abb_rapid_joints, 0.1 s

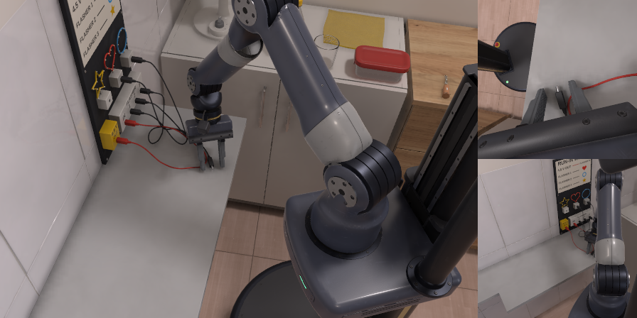R joints 62 55 89 14 57 -160, 277 -308 15, 1 40 -91, 100 -2 0, 40. Torso joints 545. Base. Camera 458 490 990, -20 -62 -76, -97 25 4
MoveAbsJ [61.6,55.4,89.4,13.7,57.0,-160.3], vmax, fine, tool0;
g_MoveTo 39.8;
Set_torso [545.2];
Set_base [0.0,0.0,0.0];

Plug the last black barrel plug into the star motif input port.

MoveAbsJ [61.9,56.3,87.0,13.3,58.4,-160.2], vmax, fine, tool0;
